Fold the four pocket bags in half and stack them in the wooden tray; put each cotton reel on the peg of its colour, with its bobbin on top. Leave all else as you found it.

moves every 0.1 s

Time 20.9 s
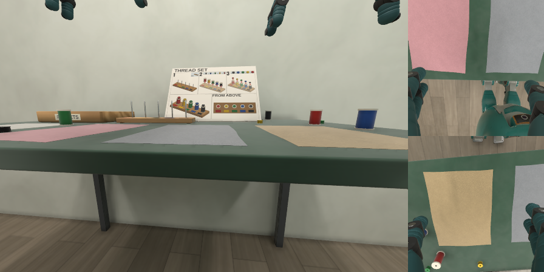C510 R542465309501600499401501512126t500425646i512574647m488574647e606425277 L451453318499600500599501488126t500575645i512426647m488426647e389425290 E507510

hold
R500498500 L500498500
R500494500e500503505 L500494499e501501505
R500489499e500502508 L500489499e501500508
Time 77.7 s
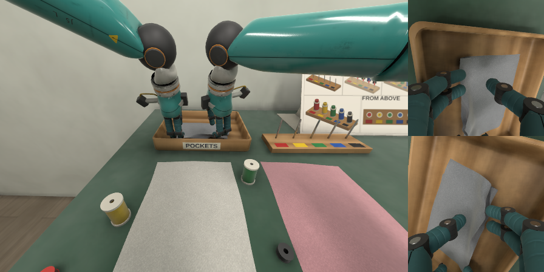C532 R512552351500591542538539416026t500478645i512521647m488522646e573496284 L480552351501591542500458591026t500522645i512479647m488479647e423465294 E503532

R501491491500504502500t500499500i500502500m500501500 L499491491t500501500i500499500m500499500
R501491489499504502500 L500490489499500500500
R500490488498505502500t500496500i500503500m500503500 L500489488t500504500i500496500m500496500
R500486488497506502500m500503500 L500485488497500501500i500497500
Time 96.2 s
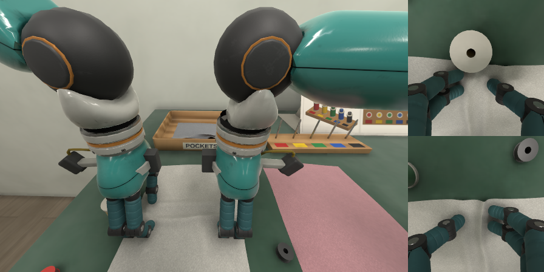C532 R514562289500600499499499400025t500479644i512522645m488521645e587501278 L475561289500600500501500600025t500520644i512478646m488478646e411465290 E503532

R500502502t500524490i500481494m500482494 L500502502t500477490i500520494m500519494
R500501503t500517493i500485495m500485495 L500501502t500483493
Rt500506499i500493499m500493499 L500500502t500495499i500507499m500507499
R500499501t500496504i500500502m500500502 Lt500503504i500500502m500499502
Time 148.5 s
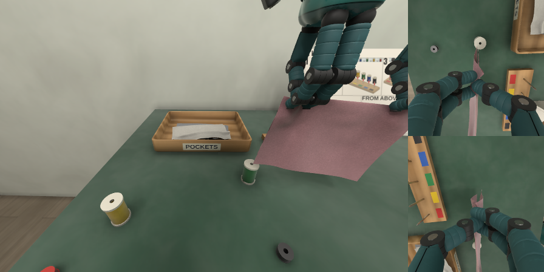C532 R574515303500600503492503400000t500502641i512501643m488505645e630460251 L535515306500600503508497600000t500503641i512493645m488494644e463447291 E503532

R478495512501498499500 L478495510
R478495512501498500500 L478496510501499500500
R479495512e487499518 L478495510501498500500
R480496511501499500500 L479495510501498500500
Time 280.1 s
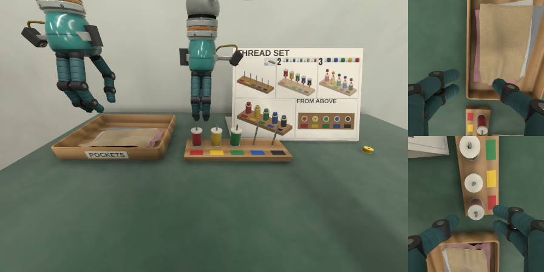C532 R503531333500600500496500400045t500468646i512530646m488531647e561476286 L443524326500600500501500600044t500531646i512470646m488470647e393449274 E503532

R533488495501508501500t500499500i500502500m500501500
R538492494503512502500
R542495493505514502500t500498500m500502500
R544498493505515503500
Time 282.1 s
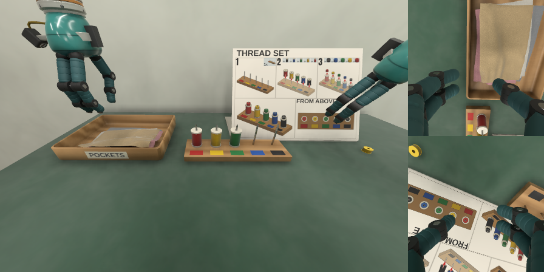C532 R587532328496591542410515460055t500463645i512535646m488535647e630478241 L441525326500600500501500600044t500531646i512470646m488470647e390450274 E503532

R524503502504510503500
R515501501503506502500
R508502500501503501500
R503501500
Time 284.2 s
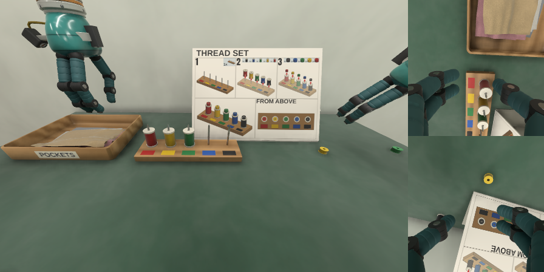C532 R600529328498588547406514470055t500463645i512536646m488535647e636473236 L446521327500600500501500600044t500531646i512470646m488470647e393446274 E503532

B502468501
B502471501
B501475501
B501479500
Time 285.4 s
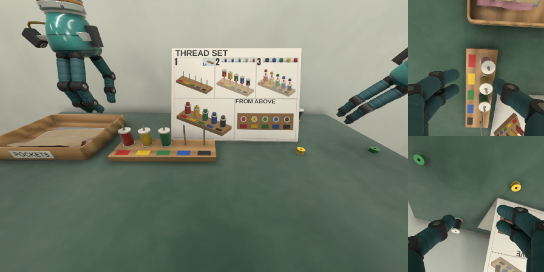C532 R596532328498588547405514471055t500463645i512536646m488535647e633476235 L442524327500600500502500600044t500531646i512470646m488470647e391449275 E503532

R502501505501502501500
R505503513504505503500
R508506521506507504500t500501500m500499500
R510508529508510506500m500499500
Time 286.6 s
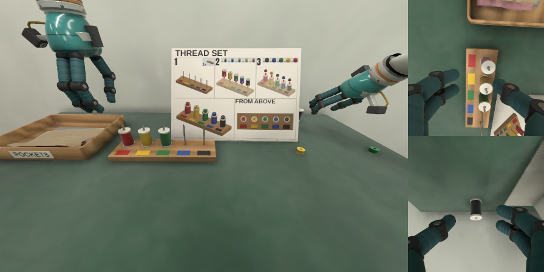C532 R603541359499577564400502496054t500464645i512535646m488535647e623491249 L442524327500600500502500600044t500531646i512470646m488470647e391449275 E503532

R500509523502501501500t500501500m500499500
R500508524502502501500m500499500
R500508523502502501500m500499500
R500507520m500501500
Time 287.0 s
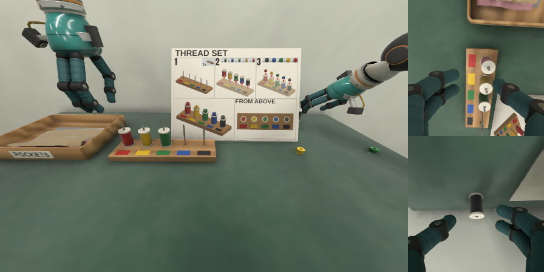C532 R603545369499575566400500498053t500464645i512535646m488534647e616494257 L442524327500600500502500600044t500531646i512470646m488470647e391449275 E503532

R501506516502501500500m500501500
R500504511
R500502505
R500500502
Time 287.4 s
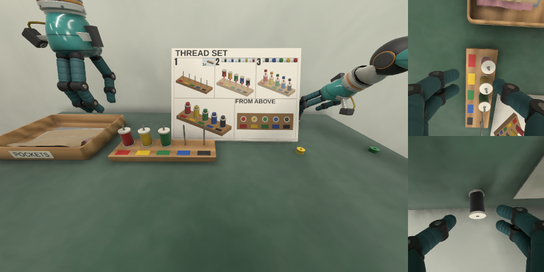C532 R603547373499574567400501499053t500465645i512535646m488535647e611495260 L442524327500600500502500600044t500531646i512470646m488470647e391449275 E503532

hold
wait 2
R500501500
R500502501m500499500
R500504504
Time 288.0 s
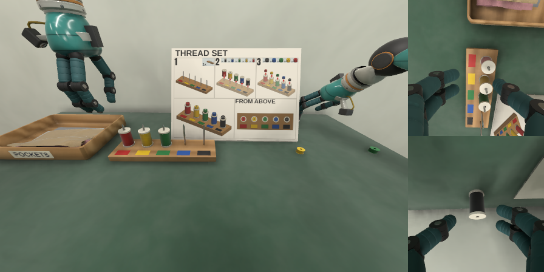C532 R603547374499574567400500499053t500465645i512535646m488535647e611495261 L442524327500600500502500600044t500531646i512470646m488470647e391449275 E503532

R500506507
R500509510t500504500i500497500m500497500
R500511512t500502500i500498500m500498500
R501511512t500504500i500497500m500497500
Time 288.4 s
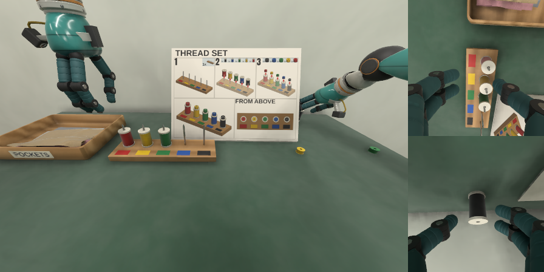C532 R603551378499574567400500498049t500467645i512533646m488533647e606496264 L442524327500600500502500600044t500531646i512470646m488470647e391449275 E503532

R500511512t500501500
R500511511t500504500i500498500m500497500
R500509510t500501500i500500501m500499500
R500508508500501500500i500498500
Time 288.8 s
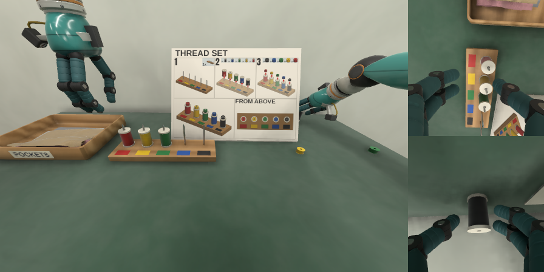C532 R603556382499574567400500498045t500469646i512532647m488531647e598497270 L442524327500600500502500600044t500531646i512470646m488470647e391449275 E503532

R500506506t500499500i500499500
hold
R500502501
hold
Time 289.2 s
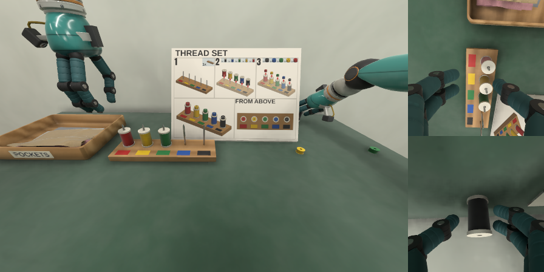C532 R603557383499574567400500499045t500469646i512531647m488531647e594496272 L442524327500600500502500600044t500531646i512470646m488470647e391449275 E503532

hold
hold
Rt500505500i500495500m500495500
hold
Rt500505500i500495500m500495500
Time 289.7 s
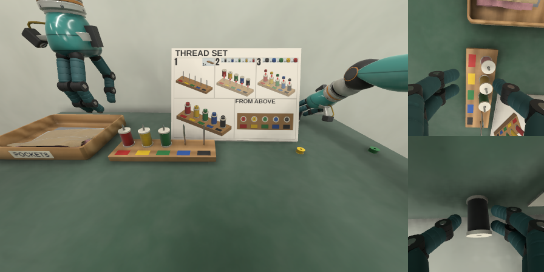C532 R603557383499574567400500499037t500472646i512527647m488527647e594496272 L442524327500600500502500600044t500531646i512470646m488470647e391449275 E503532

Rt500505500i500495500m500495500
Rt500505500i500495500m500495500
Rt500505500i500495500m500495500
Rt500505500i500495500m500495500
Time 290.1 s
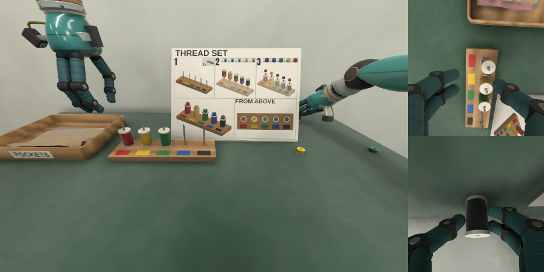C532 R603557383499574567400500499028t500477646i512522647m488522647e594496272 L442524327500600500502500600044t500531646i512470646m488470647e391449275 E503532

Rt500501500i500495500m500498500
Rt500503499i500498499m500498499
Rt500508497i500495498m500494498
Rt500513495i500492497m500491497
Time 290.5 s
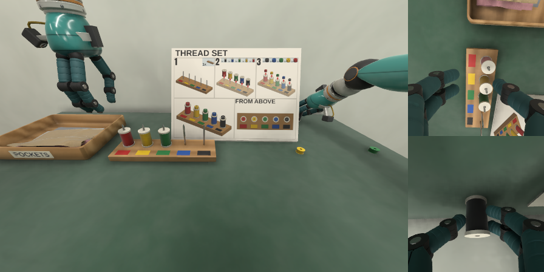C532 R603557383499574567400500499025t500478645i512521646m488521647e594496272 L442524327500600500502500600044t500531646i512470646m488470647e391449275 E503532

Rt500514495i500491497m500490497
hold
Ri500491497m500489497
Rt500510497i500492498m500491497
Rt500508498i500494499m500492498
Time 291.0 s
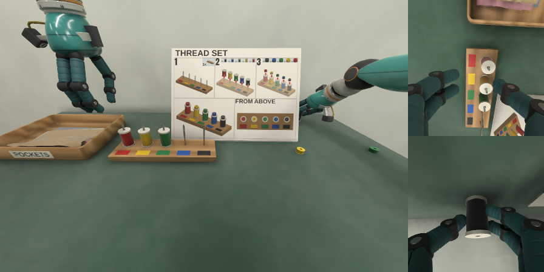C532 R603557383499574567400500499024t500479645i512521646m488521646e594496272 L442524327500600500502500600044t500531646i512470646m488470647e391449275 E503532

hold
Rt500509497i500494498m500493498
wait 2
R500499500
R500497500
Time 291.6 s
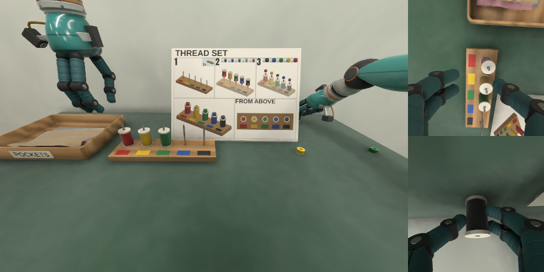C532 R603557383499574567400500499025t500479645i512521646m488521647e594496272 L442524327500600500502500600044t500531646i512470646m488470647e391449275 E503532

R501493499
R500489496
R500485491
R500483485
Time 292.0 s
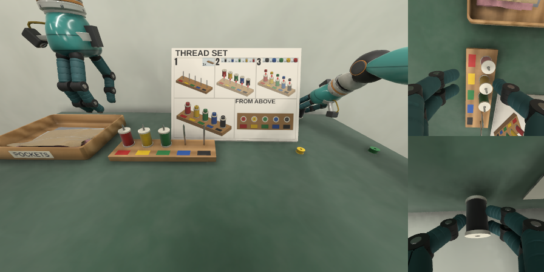C532 R603552381500574567400500499025t500479645i512521646m488521647e599496269 L442524327500600500502500600044t500531646i512470646m488470647e391449275 E503532

R500481478
R498481472500499501500
R497482467500498501500t500510497i500493498m500492498
R495483462500496501500t500512496i500492498m500491497e535490468
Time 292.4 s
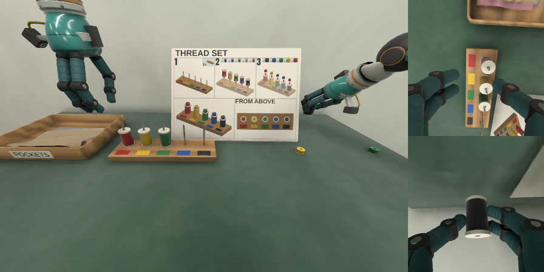C532 R602543368499574567400500498024t500479645i512521646m488521647e614495258 L442524327500600500502500600044t500531646i512470646m488470647e391449275 E503532

R493485457500495500500t500513496i500491498m500490497
R492486454499494500500
R491486454499493501500i500491497
R489486455500493501500
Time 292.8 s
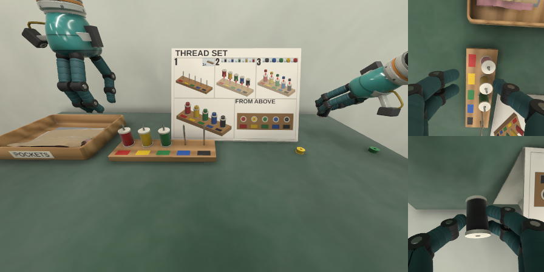C532 R599537349493574567401500489024t500479645i512520646m488521647e627489243 L442524327500600500502500600044t500531646i512470646m488470647e391449275 E503532

R483488458500493501500
R476491463499492500500
R468493470499491500500
R462495474500491500500
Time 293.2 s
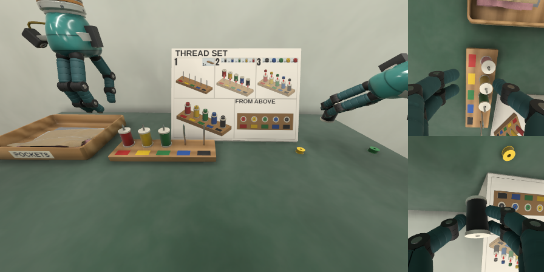C532 R587533334486574565402501478024t500479645i512520646m488521646e633484233 L442524327500600500502500600044t500531646i512470646m488470647e391449275 E503532

R458496477500490501500t500510496i500493498m500491497
R457496478500490501500t500508497i500494498m500493498
R455497481499490500500
R454498485499490500500t500509497
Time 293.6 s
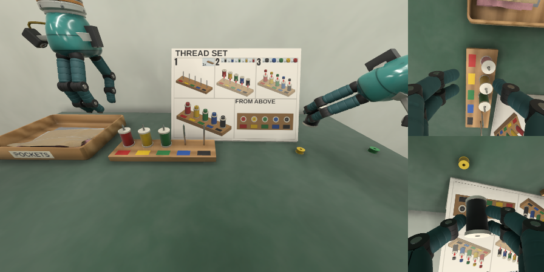C532 R568532326476575562407500464025t500479645i512520646m488521646e633485234 L442524327500600500502500600044t500531646i512470646m488470647e391449275 E503532

R453498490500490500500
R452499493500490500500
R451499495500490500500
R451500495500490501500
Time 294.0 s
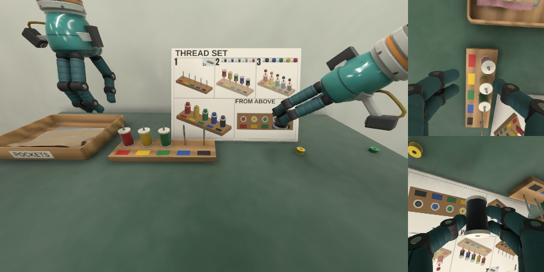C532 R547532323467574558413500451025t500479645i512520646m488521646e627491243 L442524327500600500502500600044t500531646i512470646m488470647e391449275 E503532

R452500495500490501500
R453500496500490500500
R456500498500493500500
R459500500500496500500
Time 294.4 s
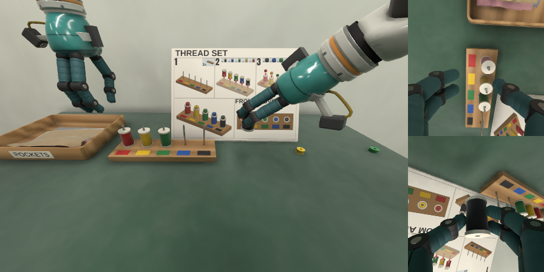C532 R527532322460574554419500441024t500479645i512520646m488521646e617497254 L442524327500600500502500600044t500531646i512470646m488470647e391449275 E503532

R463500502
R466501503
R471501503
R476500502
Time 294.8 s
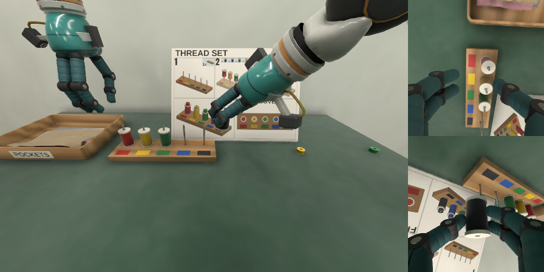C532 R513532323460574554420500440024t500479645i512520646m488521646e605500263 L442524327500600500502500600044t500531646i512470646m488470647e391449275 E503532

R485500502
R493500501
hold
hold
R499500501
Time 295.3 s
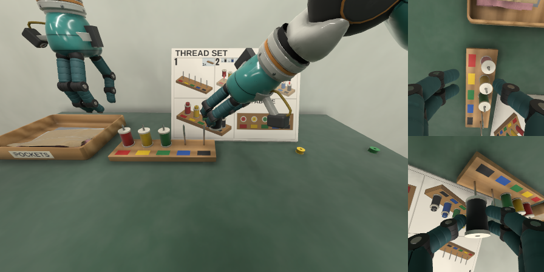C532 R510532323460574554420500441024t500479645i512520646m488521646e602501265 L442524327500600500502500600044t500531646i512470646m488470647e391449275 E503532

R498500502
R496500505
R495501508
R492501511499500499500
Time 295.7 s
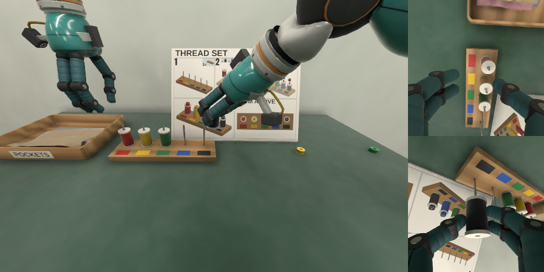C532 R509533326460574554420500441024t500479645i512520646m488521646e600501266 L442524327500600500502500600044t500531646i512470646m488470647e391449275 E503532

R490501514
R490501515
R492501513
R494501509
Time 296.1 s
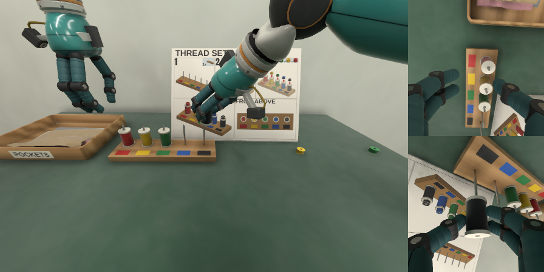C532 R505533332461575553420500440024t500479645i512520646m488521646e595501270 L442524327500600500502500600044t500531646i512470646m488470647e391449275 E503532

R496502506
R497501503
R498500502
hold
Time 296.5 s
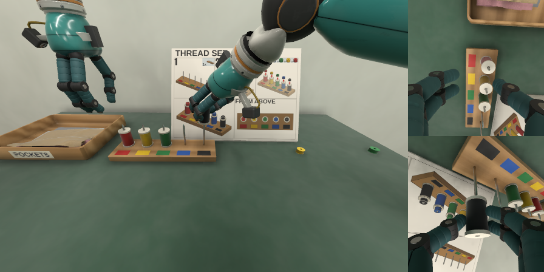C532 R504533333461575553420500441024t500479645i512520646m488521646e593501271 L442524327500600500502500600044t500531646i512470646m488470647e391449275 E503532

hold
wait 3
R500502499
R500503499
R500504500
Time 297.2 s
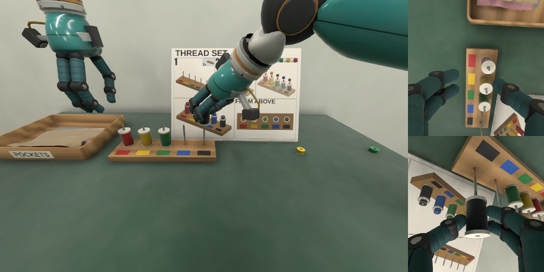C532 R503534333461575553420500441024t500479645i512520646m488521646e593501271 L442524327500600500502500600044t500531646i512470646m488470647e391449275 E503532

R500504500
R500505500
R500505500
R500505500
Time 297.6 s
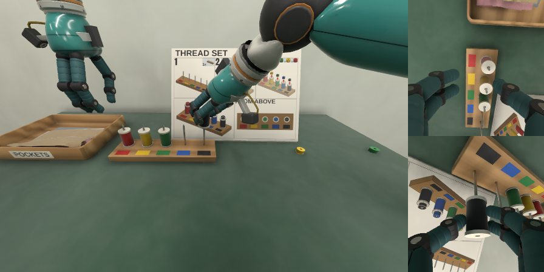C532 R504536333461575553420500441024t500479645i512520646m488521646e593502270 L442524327500600500502500600044t500531646i512470646m488470647e391449275 E503532

R500505500
R500506500
R500506500
R500508500
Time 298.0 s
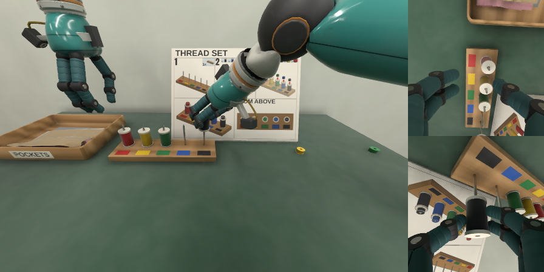C532 R503539333461575553420500441024t500479645i512520646m488521646e593503269 L442524327500600500502500600044t500531646i512470646m488470647e391449275 E503532

R500510500
R501512500
R500512500
R500512500
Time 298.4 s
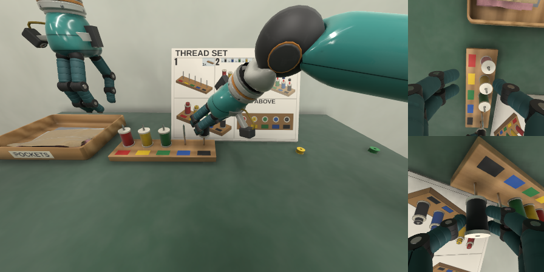C532 R504544333461575553420500441024t500479645i512520646m488521646e593505268 L442524327500600500502500600044t500531646i512470646m488470647e391449275 E503532

R500512500
R500512500
R500513500
R500512500
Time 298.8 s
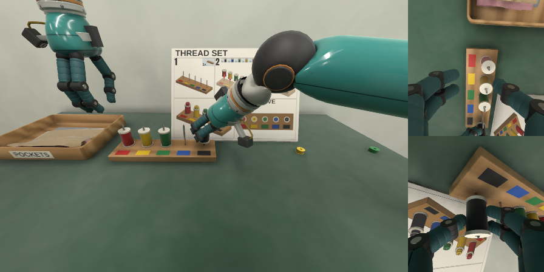C532 R504549333461575553420500440024t500479645i512520646m488521646e592508267 L442524327500600500502500600044t500531646i512470646m488470647e391449275 E503532

R500510500
R500507500
R500504500
R500502500
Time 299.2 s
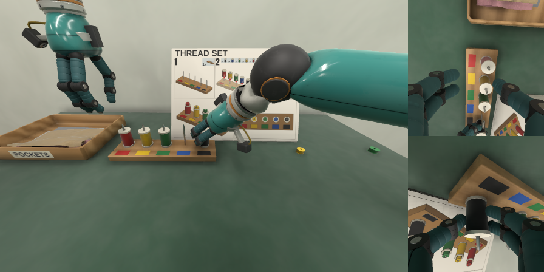C532 R503552333461575553420500440024t500479645i512520646m488521646e592509266 L442524327500600500502500600044t500531646i512470646m488470647e391449275 E503532

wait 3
Rt500505498i500497499m500497499
Rt500500501i500499500m500499500
Rt500498500i500501500m500501500
Rt500497500i500503500m500503500
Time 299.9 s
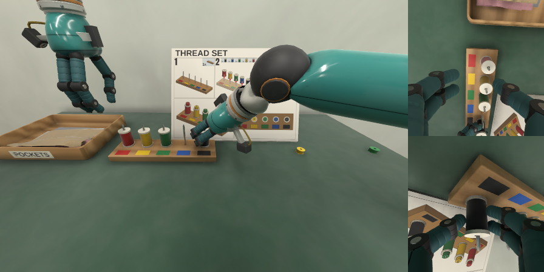C532 R503552333461575553420500440027t500477646i512521646m488522647e592510266 L442524327500600500502500600044t500531646i512470646m488470647e391449275 E503532

Rt500497499i500504500m500504500
Rt500492500i500508500m500508500
Rt500493500
hold
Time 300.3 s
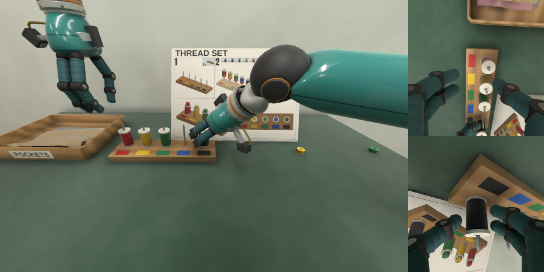C532 R503552333461575553420500440040t500471646i512528646m488528647e592510266 L442524327500600500502500600044t500531646i512470646m488470647e391449275 E503532

Rm500502500
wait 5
R500499500
R501498499
R503495497
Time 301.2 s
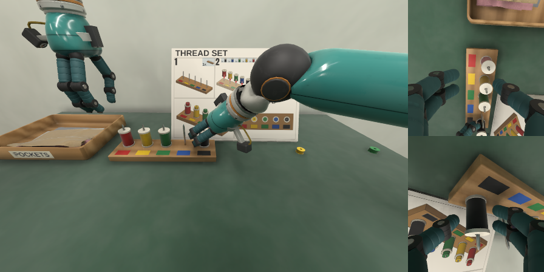C532 R504551333461575553420500440044t500469646i512530646m488530647e592509266 L442524327500600500502500600044t500531646i512470646m488470647e391449275 E503532

R505491493
R507487490
R509484488
R512483487499500500500
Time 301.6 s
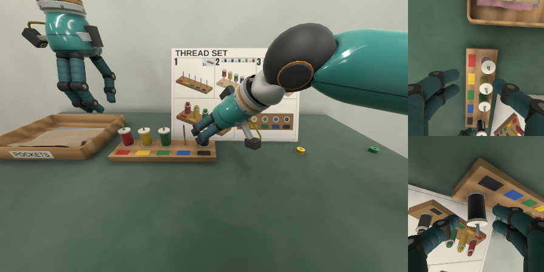C532 R507546329461575553420500441044t500469646i512530646m488530647e596507265 L442524327500600500502500600044t500531646i512470646m488470647e391449275 E503532

R515483486499499499500
R521485484498499498500t500499500i500501500m500501500
R526486483497498496500
R523490486497498496500
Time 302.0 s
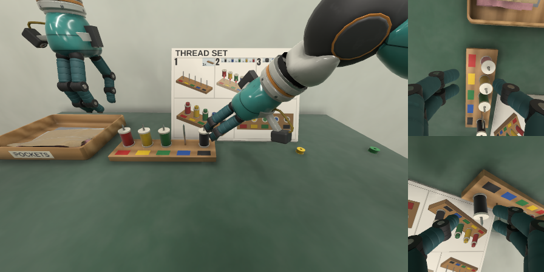C532 R515540322462578550421501439045t500468646i512530646m488530647e605502262 L442524327500600500502500600044t500531646i512470646m488470647e391449275 E503532

R511495494
hold
R500500500
R500500500
